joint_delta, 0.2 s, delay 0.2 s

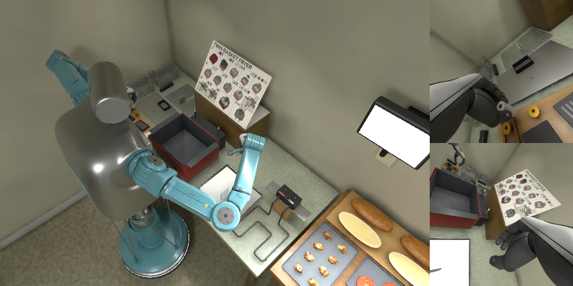R joints 56 73 -40 109 96 -71 -19, 442 -319 1131, 0 0 -100, 64 77 0, 24, tips 15 27 125, 22 67 126, 5 66 125. L joints 7 99 -56 108 4 -18 102, 329 530 900, 0 0 -100, -97 -23 0, 14, tips 15 -32 124, 22 -61 125, 4 -60 125. Torso joints 396. Base. Camera -139 -799 2139, 41 47 -78, 75 -66 -1

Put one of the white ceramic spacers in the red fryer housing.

R500500500500500500500501t500501500 L442510670614704375327487t501489497i499506498m500504498 B500500500
